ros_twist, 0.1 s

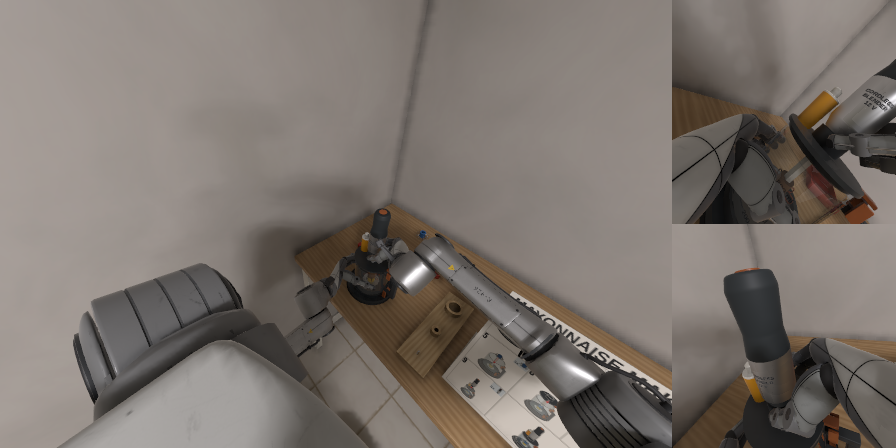R 545 347 171, -5 70 -71, 100 6 -1, 37, tips 14 23 134, 26 76 135, 6 77 136, -11 47 60. L 536 360 83, 80 -56 -20, -57 -82 0, 104, tips 8 18 130, 26 -111 135, 7 -111 136, -11 -110 131. Base. Camera 111 65 725, 51 55 -65, 73 -68 0

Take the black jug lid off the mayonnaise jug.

right_twist: {linear: {x: -0.010, y: 0.002, z: 0.025}, angular: {x: 0.00, y: 0.00, z: 0.00}}
right_gripper: {position: 0.022}
right_thumb: {thumb_x: 0.000, thumb_y: 0.000, thumb_z: 0.000}
right_index: {index_x: 0.000, index_y: 0.000, index_z: 0.000}
right_middle: {middle_x: 0.000, middle_y: 0.000, middle_z: 0.000}
right_ring: {ring_x: 0.000, ring_y: 0.000, ring_z: 0.000}
left_twist: {linear: {x: 0.000, y: 0.000, z: 0.000}, angular: {x: 0.00, y: 0.00, z: 0.00}}
left_gripper: {position: 0.097}
left_thumb: {thumb_x: 0.000, thumb_y: 0.000, thumb_z: 0.000}
left_index: {index_x: 0.000, index_y: 0.000, index_z: 0.000}
left_middle: {middle_x: 0.000, middle_y: 0.000, middle_z: 0.000}
left_ring: {ring_x: 0.000, ring_y: 0.000, ring_z: 0.000}
cmd_vel: {linear: {x: 0.000, y: 0.000}, angular: {z: 0.00}}
